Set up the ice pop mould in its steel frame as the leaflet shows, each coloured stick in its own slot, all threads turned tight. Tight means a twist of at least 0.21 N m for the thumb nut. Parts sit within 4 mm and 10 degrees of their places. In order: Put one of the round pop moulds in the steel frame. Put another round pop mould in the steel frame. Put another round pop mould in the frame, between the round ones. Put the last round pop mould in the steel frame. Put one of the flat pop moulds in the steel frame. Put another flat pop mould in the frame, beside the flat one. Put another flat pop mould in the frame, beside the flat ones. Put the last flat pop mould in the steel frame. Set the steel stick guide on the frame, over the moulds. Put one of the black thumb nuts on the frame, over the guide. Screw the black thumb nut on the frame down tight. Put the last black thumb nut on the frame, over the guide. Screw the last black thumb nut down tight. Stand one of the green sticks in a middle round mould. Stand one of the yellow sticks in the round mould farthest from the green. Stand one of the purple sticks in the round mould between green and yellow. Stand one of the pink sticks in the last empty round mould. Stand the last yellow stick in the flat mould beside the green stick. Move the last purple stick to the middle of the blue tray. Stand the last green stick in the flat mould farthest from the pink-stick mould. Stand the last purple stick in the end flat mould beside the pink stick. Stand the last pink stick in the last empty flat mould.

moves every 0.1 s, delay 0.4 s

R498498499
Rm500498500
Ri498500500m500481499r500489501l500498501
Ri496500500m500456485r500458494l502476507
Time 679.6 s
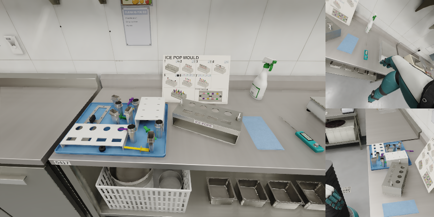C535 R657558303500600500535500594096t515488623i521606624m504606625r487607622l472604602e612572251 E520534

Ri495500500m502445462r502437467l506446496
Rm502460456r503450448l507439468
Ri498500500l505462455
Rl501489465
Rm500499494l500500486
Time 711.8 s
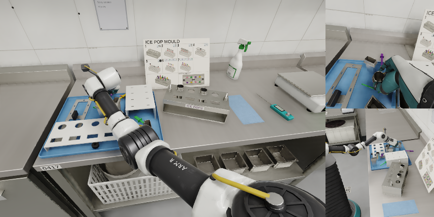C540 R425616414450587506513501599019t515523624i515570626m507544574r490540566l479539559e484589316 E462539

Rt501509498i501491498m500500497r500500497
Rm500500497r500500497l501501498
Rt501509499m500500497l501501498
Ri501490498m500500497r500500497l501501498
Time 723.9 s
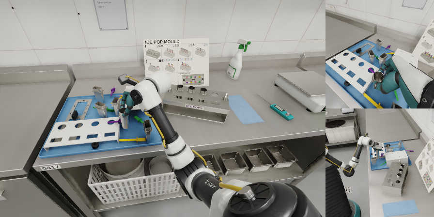C540 R460600372454587481462500593017t515524624i515568625m506544564r490541557l478541552e521615313 E462539

R521487532492523500500
R523497535491526500500
R524500535492526500500
R525501533493526499500
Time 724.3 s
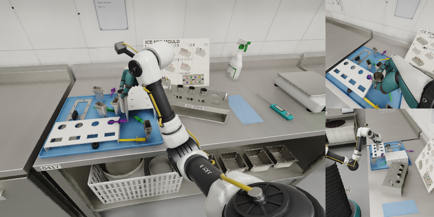C540 R463580377452586483474504597017t515524624i515568625m506545563r490542556l478542551e517603323 E462539

R528501531493527499500
R530501529494527499500
R532501527494527499500
R533500526495527499500
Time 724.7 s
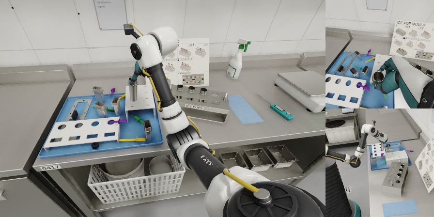C540 R473579393447584491510517598017t515524624i515568625m506545563r490542556l478542551e517597327 E462539

R535500524496527499500
R537500522496528499500
R537500518496527498500
R539500516497527497500
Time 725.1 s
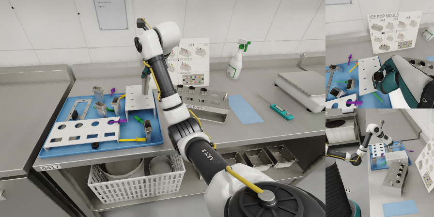C540 R486580406446584503546526585017t515524624i515568625m506545563r490542556l478542551e518591330 E462539

R540499514498527497500
R541499511498528497500
R543498509499528496500
R542498507499527495500
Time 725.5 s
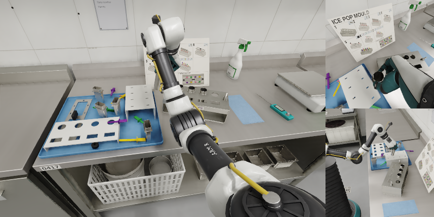C540 R502581416452586518575530558017t515524624i515568625m506545563r490542556l478542551e519586333 E462539

R543497504499527494500
R543496501500526494500
R544495499501526493500
R545495496501526492500
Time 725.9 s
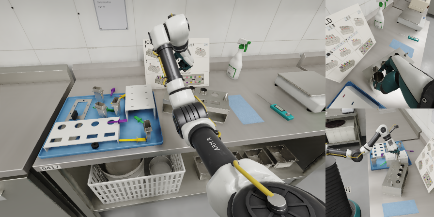C540 R521581422466588533593527523017t515524624i515568625m506545563r490542556l478542551e521580336 E462539

R544494494501526491500
R544493491502526490500
R543495489502525489500
R540507488502523489500
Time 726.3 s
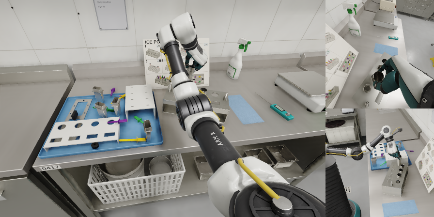C540 R540581423489590541597518486017t515524624i515568625m506545563r490542556l478542551e523574338 E462539

R534519489502519490500
R521525492501512494500
R509522496500505498500
R501513497
